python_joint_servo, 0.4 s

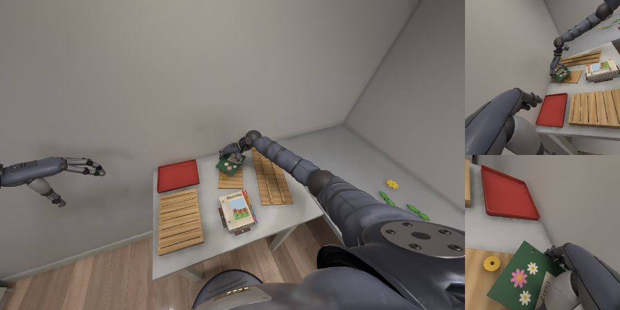R joints 43 30 -45 69 62 -55 -23, 633 -182 39, -1 1 -100, 74 67 -1, 96, tips 15 -14 122, 21 108 123, 4 107 124, -13 107 121, -28 100 105. L joints 55 78 -52 100 122 -62 -46, 485 315 281, 0 -24 -97, -51 84 -21, 96, tips 15 12 123, 21 -106 124, 4 -106 125, -13 -107 122, -28 -104 102. Torso joints 811. Base. Camera 126 -25 672, 64 -21 -74, -31 -95 0
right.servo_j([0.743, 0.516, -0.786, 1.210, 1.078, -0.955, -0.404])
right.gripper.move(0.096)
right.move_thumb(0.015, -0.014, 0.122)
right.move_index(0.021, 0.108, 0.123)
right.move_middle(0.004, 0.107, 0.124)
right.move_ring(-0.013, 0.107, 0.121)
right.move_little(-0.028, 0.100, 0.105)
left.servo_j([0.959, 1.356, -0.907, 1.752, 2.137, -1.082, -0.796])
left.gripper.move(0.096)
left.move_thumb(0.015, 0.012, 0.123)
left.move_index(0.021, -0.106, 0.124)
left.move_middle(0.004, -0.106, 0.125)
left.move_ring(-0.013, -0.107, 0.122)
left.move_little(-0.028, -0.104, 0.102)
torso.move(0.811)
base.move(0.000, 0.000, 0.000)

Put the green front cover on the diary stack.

right.servo_j([0.735, 0.571, -0.779, 1.342, 1.092, -1.015, -0.380])
right.gripper.move(0.091)
right.move_thumb(0.014, -0.005, 0.124)
right.move_index(0.021, 0.103, 0.125)
right.move_middle(0.004, 0.105, 0.125)
right.move_ring(-0.012, 0.106, 0.121)
right.move_little(-0.028, 0.102, 0.103)
left.servo_j([0.959, 1.359, -0.906, 1.755, 2.138, -1.081, -0.795])
